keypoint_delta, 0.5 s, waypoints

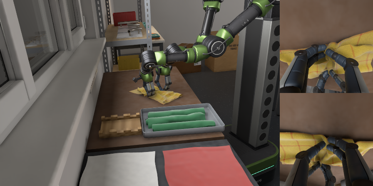R 95 551 1340, -6 99 -8, 81 0 -59, 3, tips 0 -10 146, 12 12 146, -12 7 147. L 13 555 1284, 8 100 5, -40 -1 92, 0, tips 0 6 141, 12 -8 143, -12 -8 144. Base. Camera 1370, -3 39 92, 100 7 0

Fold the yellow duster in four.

R500503500504499497497499503t500504498i500490500m500495499 L500504500502501501502501501t500482490i500516493m500517492 B500500500
